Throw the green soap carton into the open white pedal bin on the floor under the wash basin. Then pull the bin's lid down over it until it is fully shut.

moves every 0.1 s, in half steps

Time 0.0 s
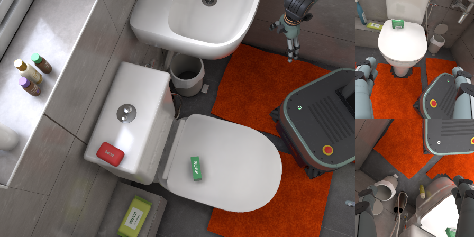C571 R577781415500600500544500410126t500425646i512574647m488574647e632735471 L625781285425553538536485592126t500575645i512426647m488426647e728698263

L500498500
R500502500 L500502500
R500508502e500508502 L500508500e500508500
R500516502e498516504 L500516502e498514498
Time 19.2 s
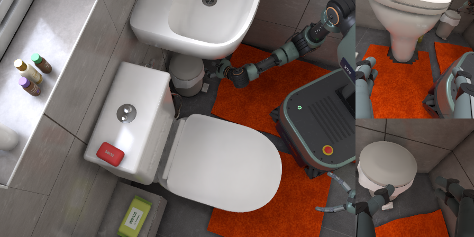C571 R515869442448556565546455576073t500455646i512544647m488544647e616824438 L625856284425553539536484592126t500575645i512426647m488426647e728773263

R559490473t500489500i500511500m500512500
R539492482t500487500i500514500m500514500
R520496491
hold
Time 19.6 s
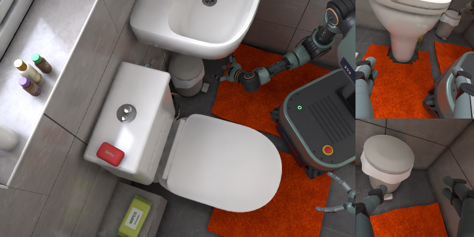C571 R524867437448556565546455576101t500441646i512558647m488559647e625825435 L625856284425553539536484592126t500575645i512426647m488426647e728773263

hold
hold
hold
hold
R500500500
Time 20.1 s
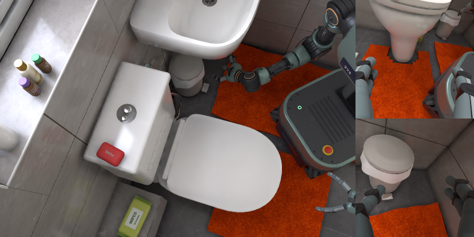C571 R524867438448556565546455576105t500439646i512561647m488560647e625825435 L625856284425553539536484592126t500575645i512426647m488426647e728773263

R498502500
hold
R500500500
hold
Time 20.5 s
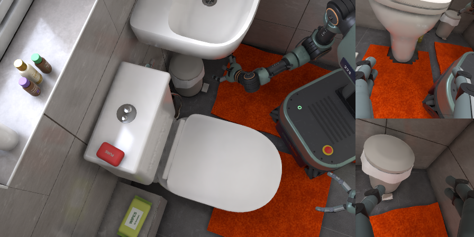C571 R524868437448556565547455576105t500439646i512561647m488560647e625825435 L625856284425553539536484592126t500575645i512426647m488426647e728772263

hold
hold
hold
hold
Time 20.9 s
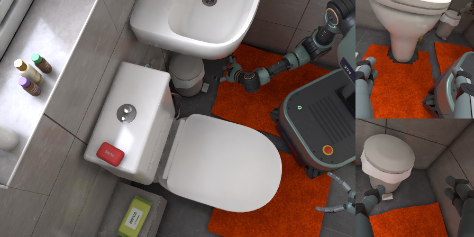C571 R524868437448556565546455576105t500439646i512561647m488560647e625825434 L625856284425553539536484592126t500575645i512426647m488426647e728772263

hold
hold
hold
hold
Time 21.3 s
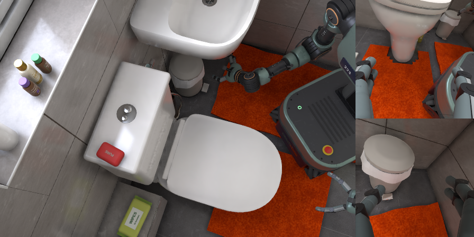C571 R524868437448556565546455576105t500439646i512561647m488560647e625825434 L625856284425553539536484592126t500575645i512426647m488426647e728772263

done
